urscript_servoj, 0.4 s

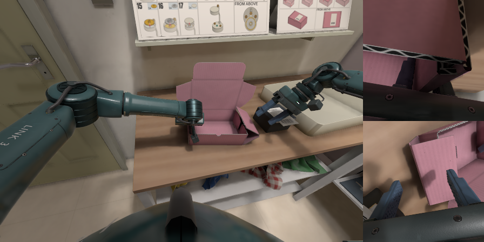R joints 98 62 -106 76 -51 75 -171, 511 -335 116, 3 54 -84, 3 84 54, 70. L joints 87 5 -107 81 -127 70 -93, 567 -28 29, 58 4 -82, 0 100 5, 24. Torso joints 295. Base. Head 0 43. Camera 111 0 468, 73 0 -68, 0 -100 0
servoj([1.7076, 1.0850, -1.8428, 1.3218, -0.8977, 1.3140, -2.9905]) # right
rq_move(93) # right
servoj([1.5228, 0.0845, -1.8695, 1.4051, -2.2173, 1.2240, -1.6214]) # left
rq_move(199) # left
set_torso([0.295])
set_base([0.000, 0.000, 0.0000])
set_head([-0.0017, 0.7500])

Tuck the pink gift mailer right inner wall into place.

servoj([1.4392, 1.0083, -1.4763, 1.1999, -0.9894, 1.4248, -3.0022]) # right
servoj([1.5030, 0.0309, -1.9082, 1.3384, -2.2180, 1.2508, -1.6533]) # left
rq_move(200) # left
set_torso([0.290])
set_base([0.000, 0.000, -0.0005])
